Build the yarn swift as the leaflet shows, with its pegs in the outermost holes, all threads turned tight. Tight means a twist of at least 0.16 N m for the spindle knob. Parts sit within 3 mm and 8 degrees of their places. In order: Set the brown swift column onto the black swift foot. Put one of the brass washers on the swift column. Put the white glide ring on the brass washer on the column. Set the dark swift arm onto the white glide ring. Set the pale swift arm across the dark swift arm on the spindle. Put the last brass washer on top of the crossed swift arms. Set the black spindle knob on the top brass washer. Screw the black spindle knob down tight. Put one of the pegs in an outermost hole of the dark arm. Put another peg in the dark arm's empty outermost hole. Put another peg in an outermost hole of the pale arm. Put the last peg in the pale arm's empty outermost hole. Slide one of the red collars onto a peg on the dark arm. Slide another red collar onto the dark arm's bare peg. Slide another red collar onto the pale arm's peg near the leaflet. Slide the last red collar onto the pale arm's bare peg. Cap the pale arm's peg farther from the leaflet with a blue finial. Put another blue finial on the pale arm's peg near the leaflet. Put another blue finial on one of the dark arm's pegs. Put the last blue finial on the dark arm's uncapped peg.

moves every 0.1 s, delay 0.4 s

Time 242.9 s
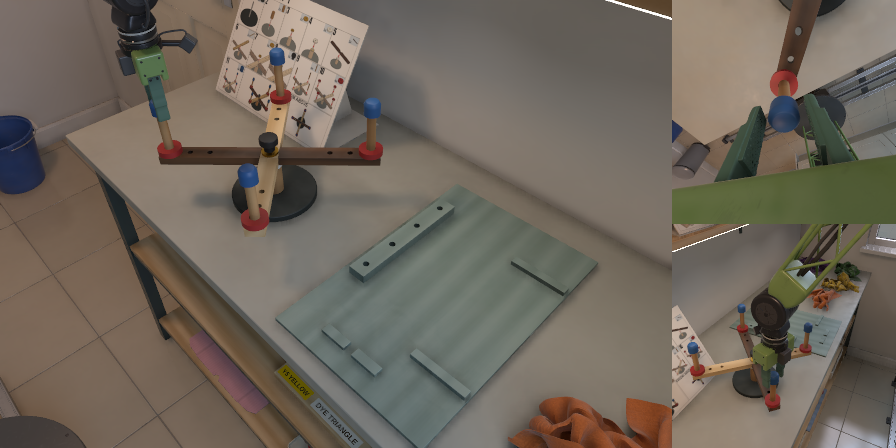C544 R413644478500600500546500411046e360490429

R482469485
R486482488
R492491493
R497498497
hold
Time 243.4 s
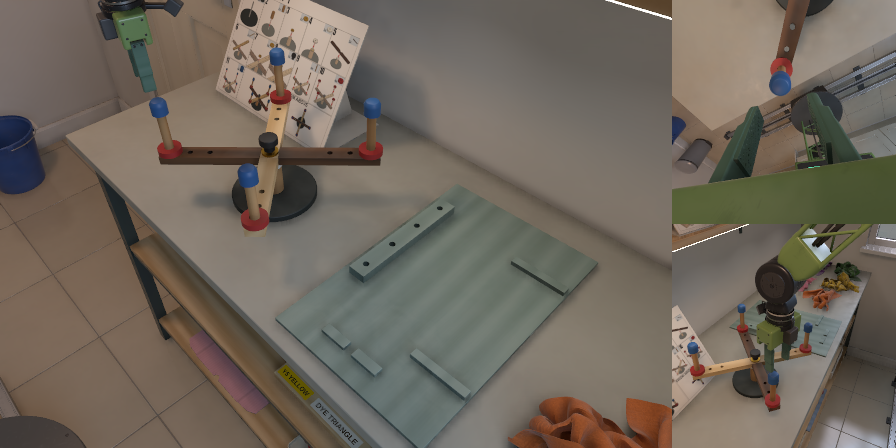C544 R410625475501600500546500411059e348482418

R500500500
hold
hold
hold
hold
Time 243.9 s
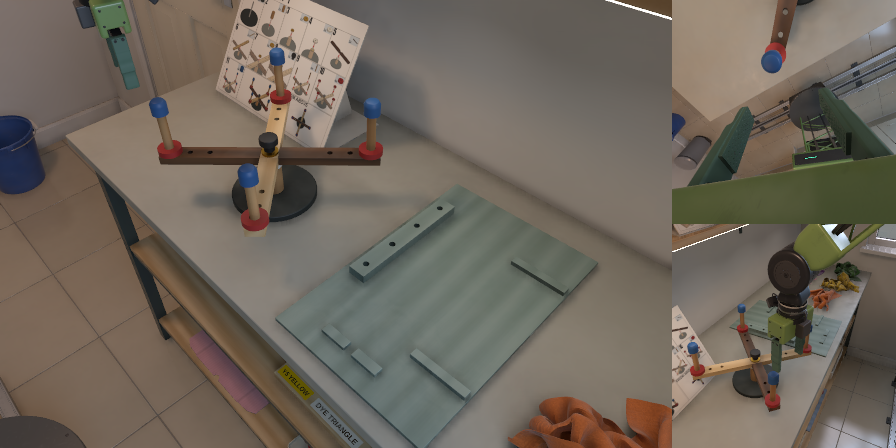C544 R405620471500600500546500411080e342479413

hold
hold
hold
hold
hold
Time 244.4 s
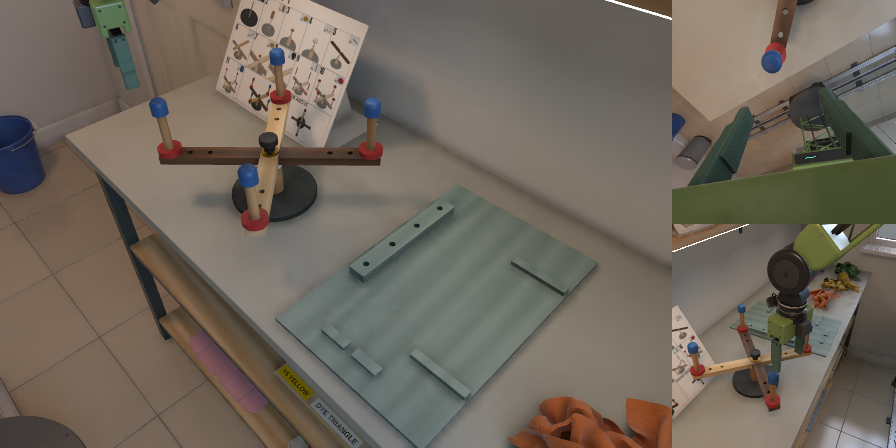C544 R405620471500600500546500411080e342479413

hold
hold
hold
hold
hold
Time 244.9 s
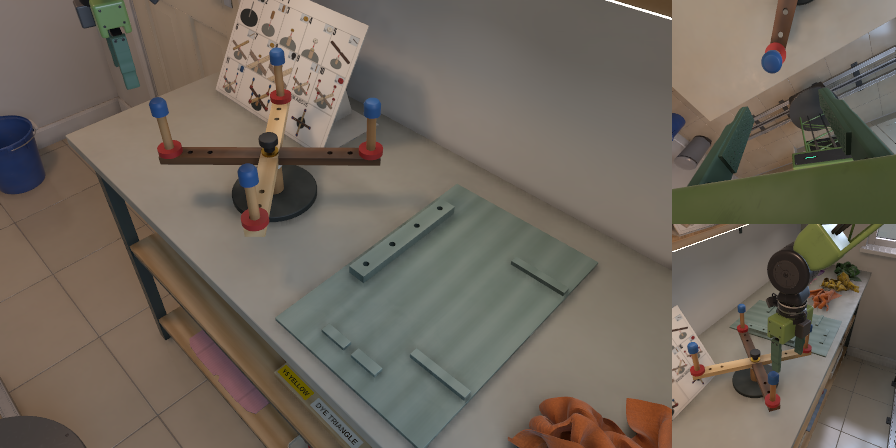C544 R405620471500600500546500411080e342479413

done
